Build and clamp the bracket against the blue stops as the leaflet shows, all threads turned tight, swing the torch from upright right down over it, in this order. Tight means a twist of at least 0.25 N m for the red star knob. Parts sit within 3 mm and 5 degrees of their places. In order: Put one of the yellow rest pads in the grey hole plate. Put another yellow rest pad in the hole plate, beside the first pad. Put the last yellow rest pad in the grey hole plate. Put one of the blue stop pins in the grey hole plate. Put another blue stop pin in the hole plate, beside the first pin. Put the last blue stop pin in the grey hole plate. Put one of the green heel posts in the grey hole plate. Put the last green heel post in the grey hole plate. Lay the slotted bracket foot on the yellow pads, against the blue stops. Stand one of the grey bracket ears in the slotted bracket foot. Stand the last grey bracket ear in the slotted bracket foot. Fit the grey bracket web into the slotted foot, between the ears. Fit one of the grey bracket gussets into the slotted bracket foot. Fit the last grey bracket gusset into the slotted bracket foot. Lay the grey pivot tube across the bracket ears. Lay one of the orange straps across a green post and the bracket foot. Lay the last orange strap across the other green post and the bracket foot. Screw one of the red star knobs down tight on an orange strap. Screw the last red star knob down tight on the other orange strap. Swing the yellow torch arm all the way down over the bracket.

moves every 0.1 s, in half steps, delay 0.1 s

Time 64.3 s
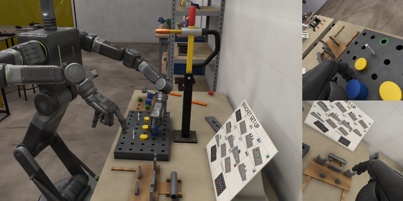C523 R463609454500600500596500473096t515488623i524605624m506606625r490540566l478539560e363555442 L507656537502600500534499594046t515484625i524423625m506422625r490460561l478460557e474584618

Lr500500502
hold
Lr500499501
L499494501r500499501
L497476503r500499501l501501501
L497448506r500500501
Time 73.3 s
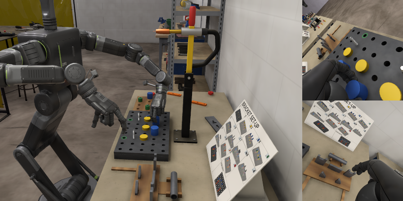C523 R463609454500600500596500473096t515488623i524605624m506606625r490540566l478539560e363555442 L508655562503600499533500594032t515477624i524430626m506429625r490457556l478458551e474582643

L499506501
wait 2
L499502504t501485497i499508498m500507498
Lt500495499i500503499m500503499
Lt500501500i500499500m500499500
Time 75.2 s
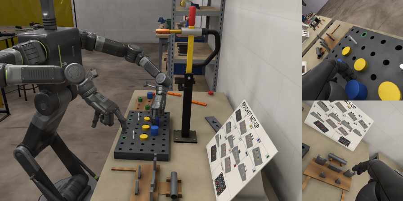C523 R463609454500600500596500473096t515488623i524605624m506606625r490540566l478539560e363555442 L508656562503600499533500594046t515484625i524423626m507422626r490460566l478461559e474583643

L500494503
L500476503
L499452504
L498420514500502500500e509452525
L495402534500504500500e507444542
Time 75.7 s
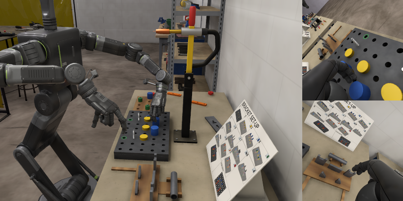C523 R463609454500600500596500473096t515488623i524605624m506606625r490540566l478539560e363555442 L508649563503600499534500594046t515484625i524423626m507422626r490460566l478461559e475579645

L495412572500508500500e496448568
L492440608501510501500e481466590
L492470633501514501500e472480597
L491490640500514503500e466492592
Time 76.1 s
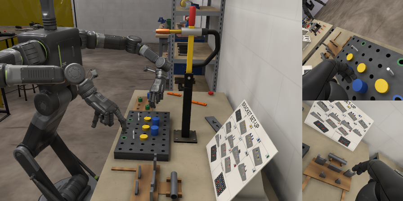C523 R463609454500600500596500473096t515488623i524605624m506606625r490540566l478539560e363555442 L507636580503600499539500592046t515484625i524423626m507422626r490460566l478461559e472571661

L490504642500516503500e461498585
L490510642500516503500e458500579
L491516640501516501500e460498569
L491520640501514501500
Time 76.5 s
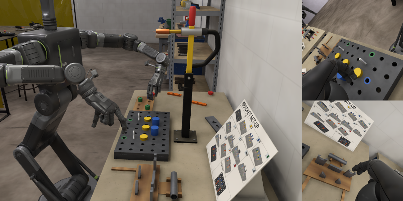C523 R463609455500600500596500472096t515488623i524605624m506606625r490540566l478539560e363555442 L505637603502600499547500588046t515484625i524423626m507422626r490460566l478461559e466570673

L491522640501514501500
L490526639501514501500
L491528637501516501500
L490530636501514501500e471500533
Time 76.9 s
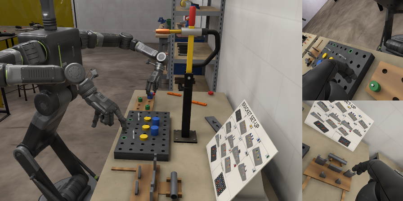C523 R463609455500600500596500473096t515488623i524605624m506606625r490540566l478539560e363555442 L503643632501600499556500583046t515484625i524423626m507422626r490460566l478461559e456571686

L491534637501514501500e475500526
L491534635501514501500e478502520
L491534629503514500500e488508513
L492534619503514500500
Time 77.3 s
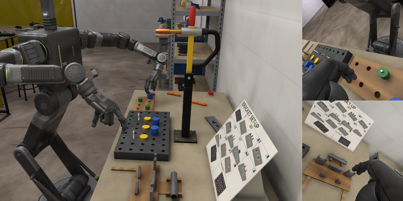C523 R463609455500600500596500473096t515488623i524605624m506606625r490540566l478539560e363555442 L501649657500600499564501577046t515484625i524423626m507422626r490460566l478461559e452572690

L494526594503510500500
L495518567501508501500
L497508535
hold
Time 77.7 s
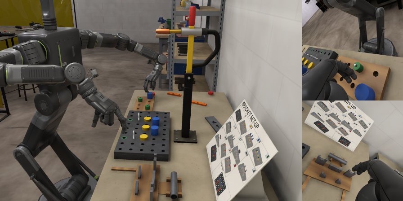C523 R463609455500600500596500473096t515488623i524605624m506606625r490540566l478539560e363555442 L500653672500600499568500573046t515484625i524423626m507423626r490460566l478461559e451574690

hold
hold
hold
hold
L500500497
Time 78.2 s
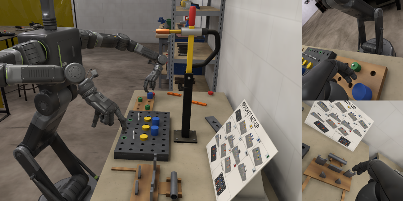C523 R463609455500600500596500473096t515488623i524605624m506606625r490540566l478539560e363555442 L500653672500600500568500573046t515484625i524423626m507423626r490460566l478461559e451574690

hold
hold
hold
L497512500
L497528500
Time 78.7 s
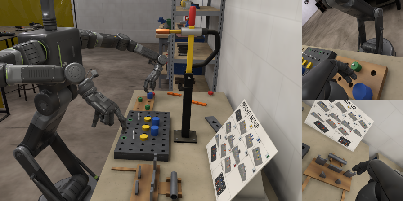C523 R463609455500600500596500473096t515488623i524605624m506606625r490540566l478539560e363555442 L500654672500600500568500573046t515484625i524423626m507423626r490460566l478461559e451574690

L497538500
L500534500t500497500i500504500m500503500
L500522500t500495500i500507500m500506500
Lt500495500
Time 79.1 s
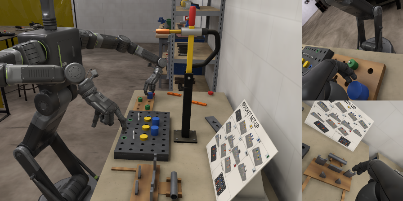C523 R463609455500600500596500473096t515488623i524605624m506606625r490540566l478539560e363555442 L500660672500600500568500573044t515483625i524424626m507424626r490460566l478461559e453578688

Lt500495500i500507500m500506500
Lt500495500i499502500m500501500
L499498501t500500499i499503499m500501499
Lt501492498i499506498m500504498r500500499l501499499
Lt501485496i499510497m499508497r500500497l501499498
